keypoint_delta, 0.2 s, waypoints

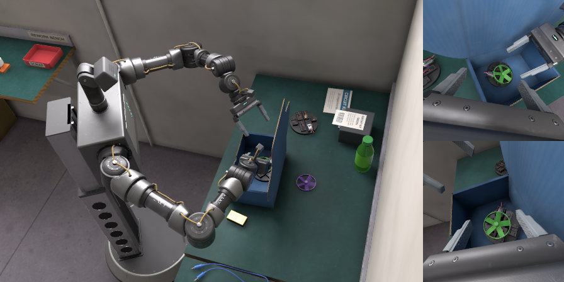R 4 1539 1121, 28 62 73, 93 2 -37, 90. L -2 1479 1245, 46 67 -58, -78 0 -63, 106. Base. Camera 1664, -10 78 62, 99 13 0

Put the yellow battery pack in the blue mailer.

R483468462493511491491519486 L500500500 B500500500
